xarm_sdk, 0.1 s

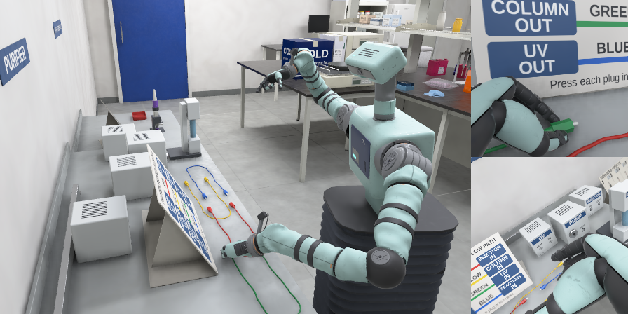R 384 -275 1263, 34 81 -48, 83 -50 -26, 60, tips 13 -11 103, 13 88 104, 5 37 63. L 543 193 861, 21 -70 -68, -94 -34 7, 3, tips 13 -27 104, 14 -49 105, 5 -37 58. Base. Camera 555 1143 1582, -3 -92 -39, -100 3 1
right.set_servo_cartesian([384.0, -275.1, 1263.2, -151.7, -57.0, 34.7])
right.set_gripper_position(635)
right.move_thumb(12.7, -10.6, 103.2)
right.move_index(13.0, 87.6, 104.3)
right.move_middle(4.9, 36.8, 62.7)
left.set_servo_cartesian([543.0, 193.4, 861.0, 174.3, -46.8, -65.7])
left.set_gripper_position(32)
left.move_thumb(13.0, -27.1, 103.9)
left.move_index(13.9, -48.7, 105.1)
left.move_middle(5.3, -36.8, 58.1)
base.move(0.0, 0.0, 0.0)

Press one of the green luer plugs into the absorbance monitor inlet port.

right.set_servo_cartesian([384.1, -275.1, 1263.1, -151.7, -57.0, 34.7])
right.set_gripper_position(632)
right.move_thumb(12.6, -10.3, 103.3)
right.move_index(12.9, 86.8, 104.8)
right.move_middle(4.8, 36.8, 62.6)
left.set_servo_cartesian([542.9, 193.7, 861.9, 174.3, -46.8, -65.8])
left.set_gripper_position(2)
left.move_thumb(13.5, -32.4, 102.2)
left.move_index(14.5, -43.4, 103.3)
left.move_middle(5.3, -36.7, 56.3)
